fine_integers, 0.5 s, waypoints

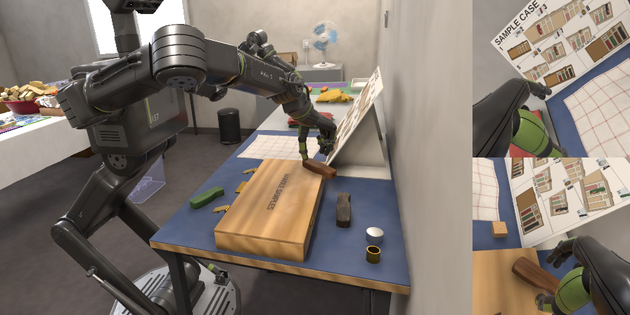R 522 58 107, -1 0 -100, 65 76 0, 50, tips 15 14 124, 24 80 125, 6 80 125, -10 41 66, -22 39 60. L 351 463 198, 0 0 -100, -100 0 0, 96, tips 15 12 123, 23 -106 124, 6 -106 125, -10 -40 67, -21 -39 60. Base. Camera 634 -781 446, -35 86 -37, 93 35 -9
52229,5810,10720,-10912,-29382,23,5046,1505,1423,12410,2380,7953,12508,605,7987,12518,-952,4052,6591,-2159,3917,5971,35099,46294,19790,22188,-22209,-5,9600,1506,1228,12299,2324,-10555,12428,592,-10616,12531,-1006,-4029,6667,-2106,-3893,5970,0,0,0

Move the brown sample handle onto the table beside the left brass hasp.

52427,6993,7313,-11155,-29254,-79,5101,1509,1362,12459,2375,7894,12504,601,7991,12514,-954,4074,6532,-2135,3978,5932,35115,46323,19740,22188,-22207,8,9600,1502,1196,12309,2312,-10564,12424,596,-10617,12530,-1012,-4044,6641,-2077,-3889,5965,-4,-8,-2
